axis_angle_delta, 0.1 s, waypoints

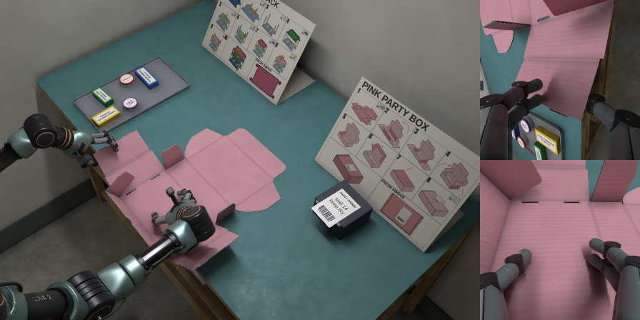R 555 18 22, 8 77 -64, 100 -2 9, 76, tips 0 -47 145, 12 46 147, -12 46 147. L 501 261 71, 59 -7 -80, -80 9 -59, 48, tips 0 34 146, 12 -31 146, -12 -31 147. Base. Camera 211 -714 1231, 40 47 -79, 77 -64 0

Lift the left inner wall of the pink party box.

right position: -0.3 0.1 -1.1; rotation: -0.61 0.75 0.26 0.9; gripper: 7.9; thumb: 0.0 -0.2 0.0; index: 0.0 0.0 0.0; middle: 0.0 0.3 0.1
left position: 0.2 -2.8 4.0; rotation: -0.53 -0.04 -0.85 6.9; gripper: 4.6; thumb: 0.0 -0.2 0.0; index: 0.0 0.0 0.0; middle: 0.0 0.0 0.0
base: 0.0 0.0 0.0
